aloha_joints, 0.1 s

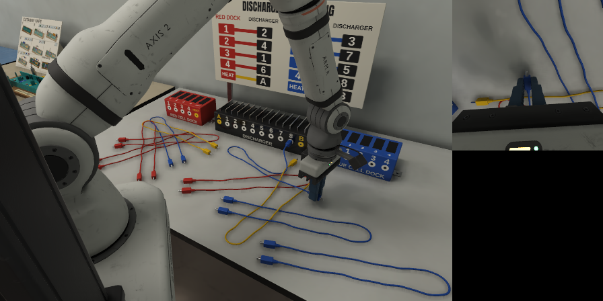R joints 75 49 107 0 24 72, 191 -492 790, 0 0 -100, -54 84 0, 12. Torso joints 533. Base. Camera -328 -173 1316, 82 -15 -56, -21 -98 -4
[1.309, 0.853, 1.876, -0.007, 0.414, 1.265, 0.11, 0.533, 0.000, 0.000, 0.000]

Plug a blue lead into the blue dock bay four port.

[1.316, 0.802, 1.829, -0.007, 0.512, 1.032, 0.00, 0.533, 0.000, 0.000, 0.000]
